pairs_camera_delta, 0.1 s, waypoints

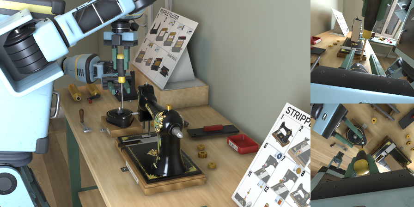R -120 -132 1627, -1 97 24, 95 8 -31, 29. L -127 -48 1696, 24 41 -88, -97 9 -22, 44. Base. Camera 696, 0 -94 -35

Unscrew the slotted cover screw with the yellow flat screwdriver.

R: position x=+2 y=+2 z=+7 rotation rx=-1.6 ry=-14.8 rz=-3.7 grip=-29 | L: position x=+0 y=+0 z=+0 rotation rx=+0.4 ry=+0.0 rz=+0.3 | base forward=+0 left=+0 turn_left=+0.0
